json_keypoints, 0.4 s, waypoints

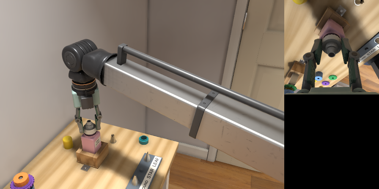R 919 -177 952, -1 0 -100, -78 -63 0, 37. Base. Camera 533 348 1449, 33 -79 -52, -92 -39 1
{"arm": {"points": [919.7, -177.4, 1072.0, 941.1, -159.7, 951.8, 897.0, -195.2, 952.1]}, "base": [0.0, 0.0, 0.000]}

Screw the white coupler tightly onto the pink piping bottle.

{"arm": {"points": [918.6, -177.8, 1069.7, 941.9, -188.7, 949.7, 895.0, -166.3, 949.8]}, "base": [-0.2, 0.0, 0.000]}
